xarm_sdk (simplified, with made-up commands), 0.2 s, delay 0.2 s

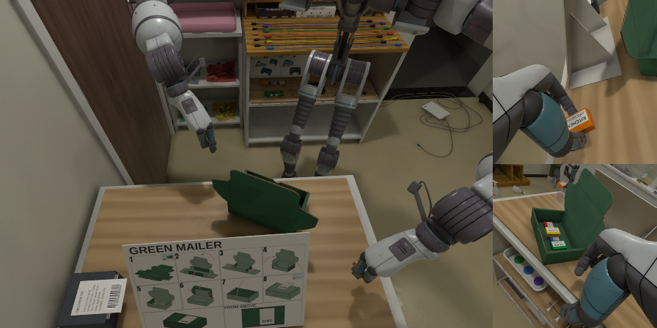R 590 -278 160, -11 9 -99, 65 76 0, 36, tips 21 19 153, 22 97 155, 9 55 93. L 774 264 120, 0 0 -100, -77 64 0, 16, tips 21 -33 153, 23 -83 155, 9 -55 80. Base. Camera 1091 73 818, -56 -24 -79, -40 91 1
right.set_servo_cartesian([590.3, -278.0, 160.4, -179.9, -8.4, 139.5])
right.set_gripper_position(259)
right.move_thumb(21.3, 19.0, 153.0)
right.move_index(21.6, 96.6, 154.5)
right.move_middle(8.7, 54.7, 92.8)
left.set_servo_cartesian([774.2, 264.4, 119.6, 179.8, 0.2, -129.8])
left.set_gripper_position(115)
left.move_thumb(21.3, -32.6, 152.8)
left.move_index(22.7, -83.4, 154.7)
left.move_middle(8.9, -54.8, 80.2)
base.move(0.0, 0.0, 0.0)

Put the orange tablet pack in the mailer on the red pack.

right.set_servo_cartesian([590.6, -277.6, 160.8, -179.8, -8.3, 139.4])
right.set_gripper_position(255)
right.move_thumb(21.3, 19.2, 153.0)
right.move_index(21.6, 96.2, 154.6)
right.move_middle(8.7, 54.3, 92.4)
left.set_servo_cartesian([685.7, 211.5, 126.7, 179.7, 0.3, -116.3])
left.set_gripper_position(9)
left.move_thumb(22.5, -47.4, 149.5)
left.move_index(24.8, -68.6, 151.2)
left.move_middle(8.9, -55.8, 78.2)
base.move(0.1, 0.0, 0.0)
